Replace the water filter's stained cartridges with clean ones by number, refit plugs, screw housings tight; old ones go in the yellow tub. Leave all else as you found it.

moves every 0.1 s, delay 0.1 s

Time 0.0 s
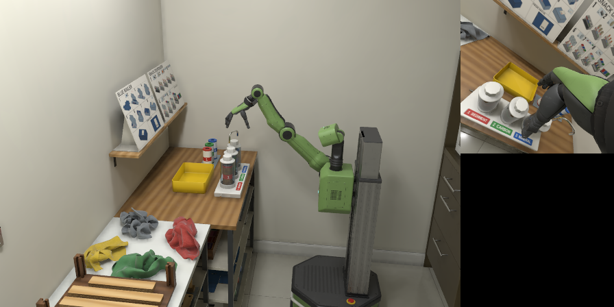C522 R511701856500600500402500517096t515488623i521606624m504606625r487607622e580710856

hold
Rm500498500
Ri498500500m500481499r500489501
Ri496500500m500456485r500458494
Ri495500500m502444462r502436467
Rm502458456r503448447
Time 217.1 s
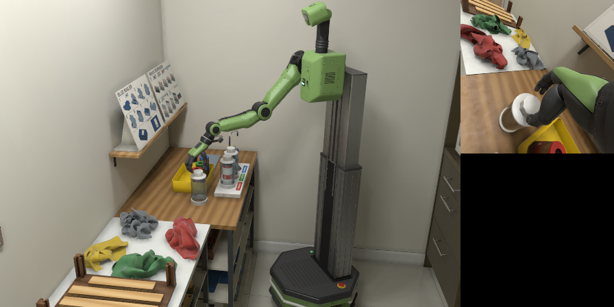C522 R458739795500600500413500451057t515511624i523583625m506584625r490540566e542675839

R500511500i500495500m500495500
R500506500t500499500i500495500m500495500
Ri500495500m500495500
Ri500495500m500495500
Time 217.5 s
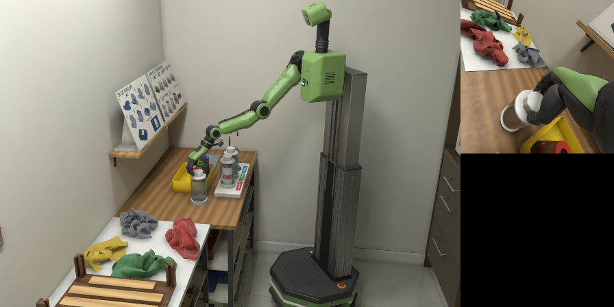C522 R458743795500600500413500451049t515513624i523577625m506577625r490540566e541673839

Ri500495500m500495500
Ri500495500m500495500
Ri501500500m500495500
Ri500501500m500495500
Rt500509500i500497499m500498499
Rt501523497i499489498m500492497r500500498
Rt503536492i498483496m499486494r500500497
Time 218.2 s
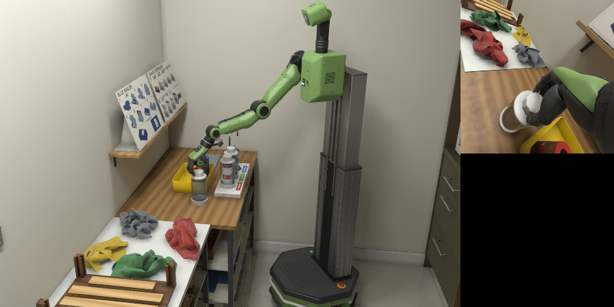C522 R458743795500600500413500451045t515511624i524573625m506570626r490540566e541673839

R500497500t503537490i498482495m499483493
R500485500t503537490i498481495m499482493r500500497
R500470502r500500497
R503455508
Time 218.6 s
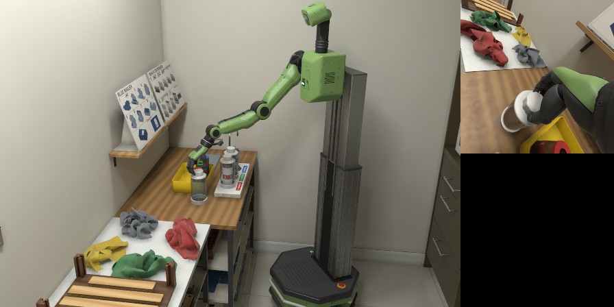C522 R458741795500600500413500451041t515515624i524571625m506570625r490540562e542674839

R505446515500501500500i497481495r500500497
R507443522500503500500
R508445528500505500500
R510448533500507499500t504537489r500501498
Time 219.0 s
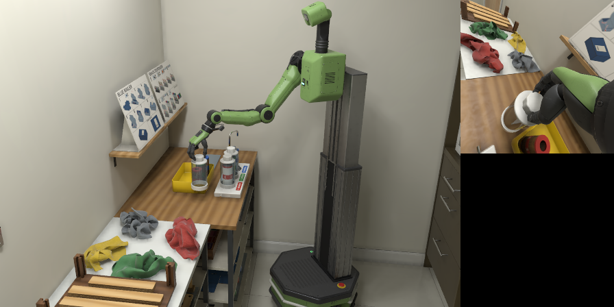C522 R459721800499600500412499452041t514515624i524571625m506570625r490540559e547680842

R510450536500509499500
R512453538500510499500
R513454540500511500500r500501499
R515458544500513500500
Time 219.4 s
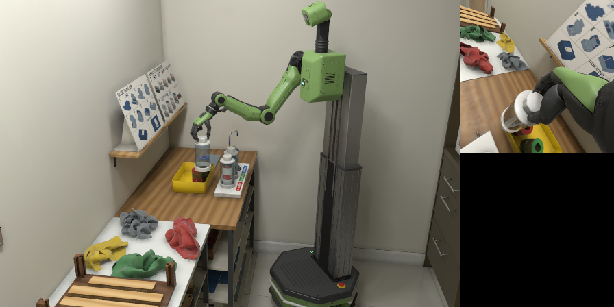C522 R464701814500600500407500463040t514515624i524571626m506570625r490541557e548683848

R518464546500515499500
R525474548501516499500r500501499
R532483547501516499500
R538491540501513499500
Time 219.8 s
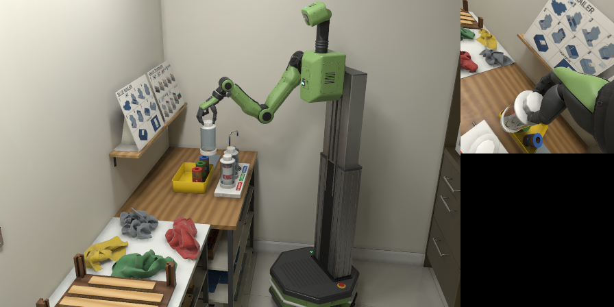C522 R472686833499600499402499482040t514515624i524571626m506570625r490542556e548685859

R538494530500510500500
R526497517500506500500
hold
hold
